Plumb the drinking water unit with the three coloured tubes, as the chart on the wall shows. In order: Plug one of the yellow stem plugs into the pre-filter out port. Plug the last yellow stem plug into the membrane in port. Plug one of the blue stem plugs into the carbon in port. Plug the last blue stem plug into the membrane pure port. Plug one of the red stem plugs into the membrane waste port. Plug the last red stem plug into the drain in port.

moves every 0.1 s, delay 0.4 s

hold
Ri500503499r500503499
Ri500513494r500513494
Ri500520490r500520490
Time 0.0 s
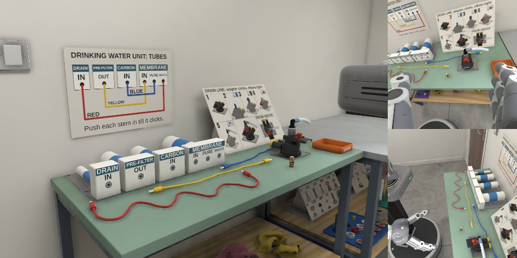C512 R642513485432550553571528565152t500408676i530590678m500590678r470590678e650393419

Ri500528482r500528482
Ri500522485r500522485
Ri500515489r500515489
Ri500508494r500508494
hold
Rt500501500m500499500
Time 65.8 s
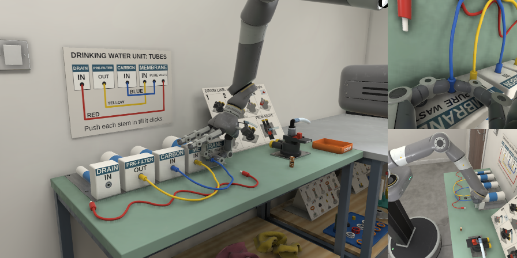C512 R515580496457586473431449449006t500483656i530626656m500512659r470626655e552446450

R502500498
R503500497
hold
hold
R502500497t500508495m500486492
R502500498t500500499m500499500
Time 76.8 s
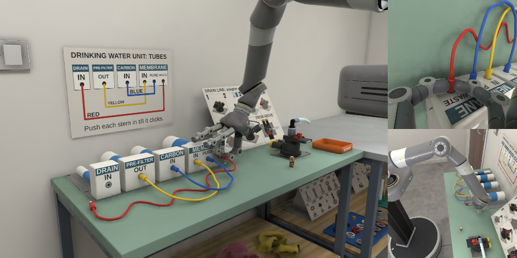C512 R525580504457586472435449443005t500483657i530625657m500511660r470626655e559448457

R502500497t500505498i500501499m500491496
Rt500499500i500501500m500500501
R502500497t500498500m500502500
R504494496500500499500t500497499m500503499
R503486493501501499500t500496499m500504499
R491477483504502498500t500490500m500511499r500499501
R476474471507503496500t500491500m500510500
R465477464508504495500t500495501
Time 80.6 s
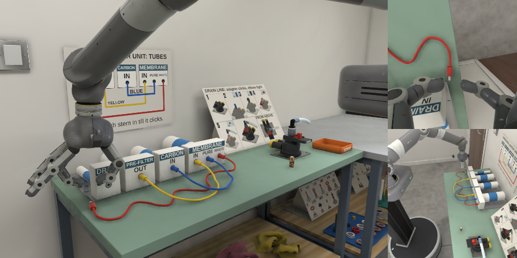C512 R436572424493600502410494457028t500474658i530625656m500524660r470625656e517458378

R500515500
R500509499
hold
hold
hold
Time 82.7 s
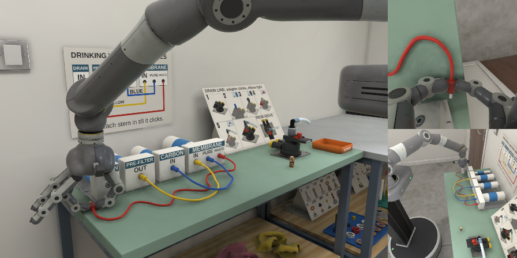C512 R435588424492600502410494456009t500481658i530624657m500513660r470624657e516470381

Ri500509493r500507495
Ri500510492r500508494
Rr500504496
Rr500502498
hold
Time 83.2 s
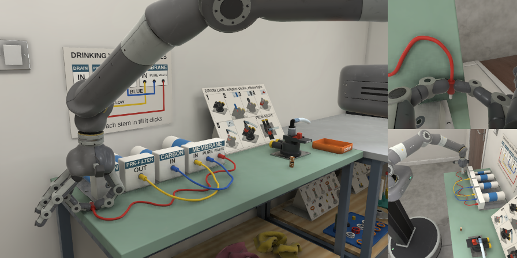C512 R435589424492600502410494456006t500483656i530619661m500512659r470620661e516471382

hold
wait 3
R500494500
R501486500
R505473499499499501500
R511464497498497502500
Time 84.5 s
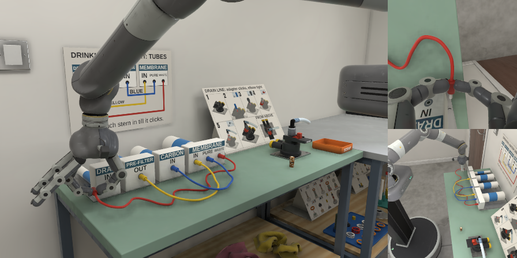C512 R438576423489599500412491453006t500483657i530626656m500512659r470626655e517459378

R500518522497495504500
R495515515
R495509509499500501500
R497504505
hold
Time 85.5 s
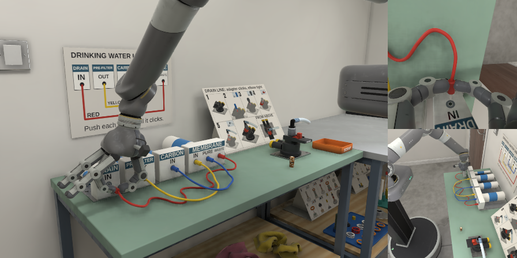C512 R449581432478597488424476439006t500483657i530626656m500512659r470626655e520448390

R497499504
R497500505
R497500505
R496500504
R497500504
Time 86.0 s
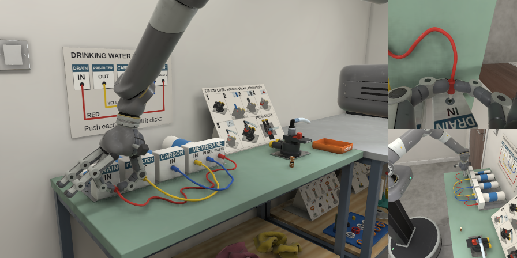C512 R448580433478597489425476438006t500483657i530626656m500512659r470626655e520449391

R497500504
R496499505
R496499505
R495499506
R495499505
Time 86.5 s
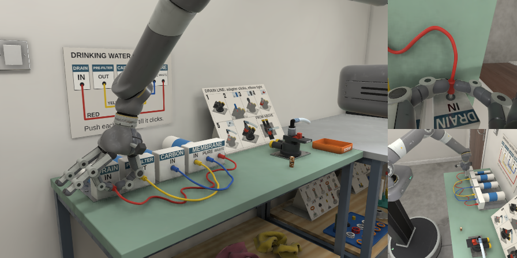C512 R446580436478597489425476438006t500483657i530626656m500512659r470626655e519451392

R495499506
R494499508500500501500
R493499509
R492499509
R493499509
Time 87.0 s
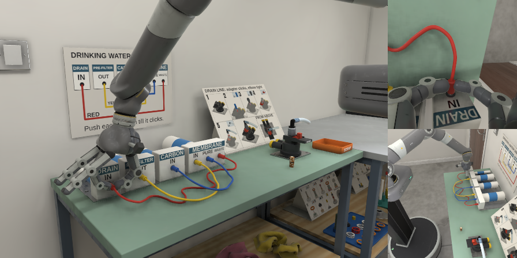C512 R445580437478597489425476438006t500483657i530626656m500512659r470626655e519453394

R500500500500500500500
hold
hold
hold
hold
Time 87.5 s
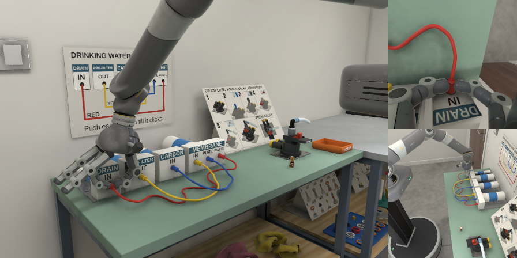C512 R444580438478597489425476438006t500483656i530626656m500512659r470626655e519454395

hold
R501499499
R503499498
R503499497
hold
hold
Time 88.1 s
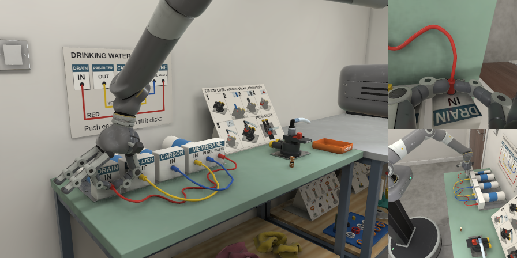C512 R444580438478597489425476438006t500483657i530626656m500512659r470626655e519453395

R502500498t500509495m500485492
Rt500500499m500499500
Rt500498500m500501500
R502499499t500497500m500502500
R504493498t500496500m500503499
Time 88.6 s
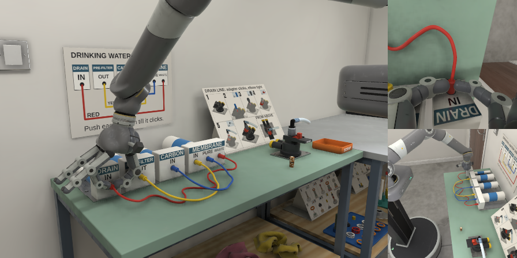C512 R444580438478597489425476438006t500483657i530626656m500512659r470626655e519453394

R507485497501500501500t500492501m500508499
R512471494502500502500t500485501i500499501m500517500r500499501
R516461489503501502500t500482506m500523508
R519456484504501504500t500481513m500522514
R520457479506501505500t500485513m500514512r500499501
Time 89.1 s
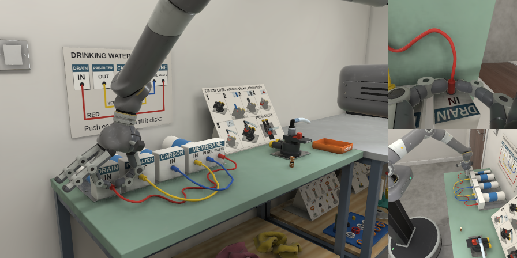C512 R445578437478597489425476438013t500479657i530626656m500516660r470626655e519451394

R521460475508501506500
R522464473508501507500
R521471475508501507500t500498502
R519479478507501506500
R513487484505501504500t500501499
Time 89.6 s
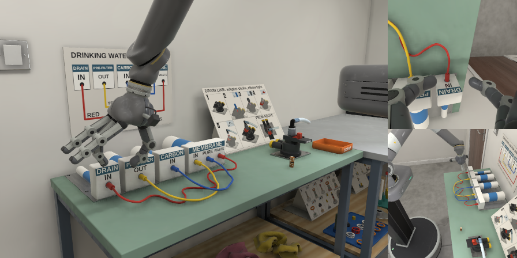C512 R455557429469595497426475437063t500457669i530625657m500543673r470625656e528427382

R508493491503501502500
R504498496
hold
hold
hold
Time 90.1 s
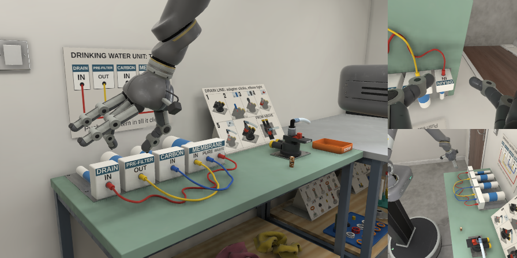C512 R464544418459590510428474436067t500453673i530625657m500543673r470625657e543407371

hold
hold
hold
hold
hold
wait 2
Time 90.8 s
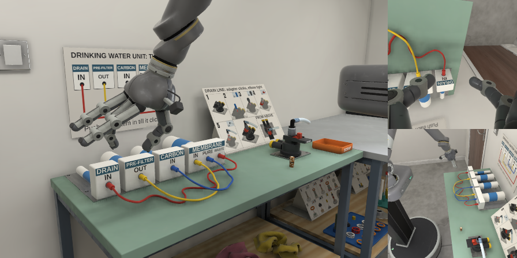C512 R464544417459590510428474436065t500455672i530625657m500543673r470625657e544406370

R500500500501500500500
hold
hold
hold
hold
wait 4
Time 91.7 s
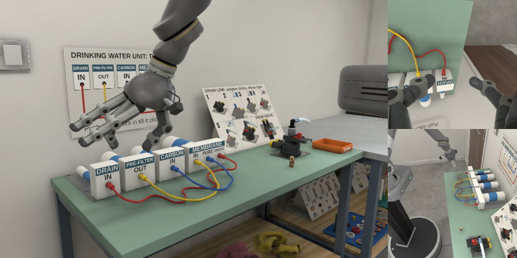C512 R464544417459590511428475435065t500455672i530625657m500543673r470625657e544406370

done
